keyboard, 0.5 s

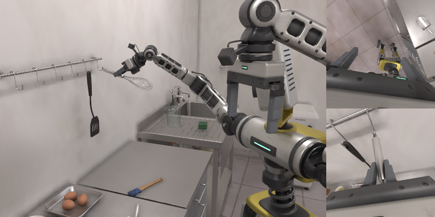R -233 212 1374, -82 52 23, 31 8 95, 19. L 179 179 542, 0 100 0, -41 0 91, 110. Camera 719, 0 28 96, 100 1 0

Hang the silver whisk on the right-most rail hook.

R> a12 f29 w6 i3 q5 j19 x19
